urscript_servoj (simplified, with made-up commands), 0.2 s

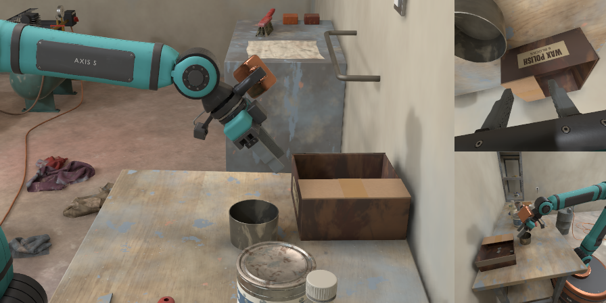R joints -4 -15 114 -6 40 8, 645 26 1020, 67 -2 -75, 2 100 0, 56. Camera 642 -1001 1498, -8 91 -41, 100 8 -1
servoj([-0.0690, -0.2674, 1.9885, -0.0975, 0.6954, 0.1382])
rq_move(126)

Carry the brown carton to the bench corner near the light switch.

servoj([-0.1652, -0.1902, 1.9161, -0.1502, 0.6988, 0.2304])
rq_move(159)
